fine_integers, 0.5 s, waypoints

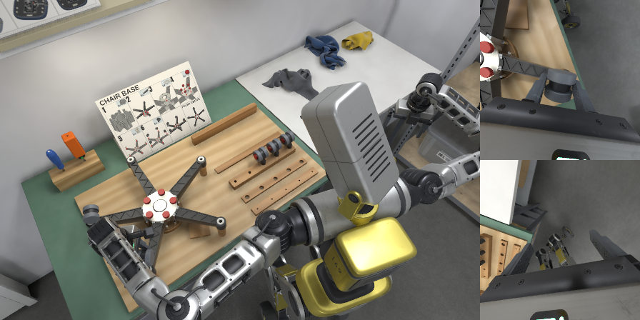R 300 -380 258, 0 0 -100, -57 -82 0, 110. L 160 585 174, -7 -23 -97, -95 30 -1, 49. Base. Camera -231 401 1124, 55 -18 -81, -31 -95 -1
30037,-37992,25776,-29952,9449,19,11000,16034,58477,17415,17400,-23734,2196,4927,0,0,0

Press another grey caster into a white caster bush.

30027,-38011,25689,-29949,9449,25,11000,16026,58471,17694,17397,-23735,2192,3934,1,0,-1
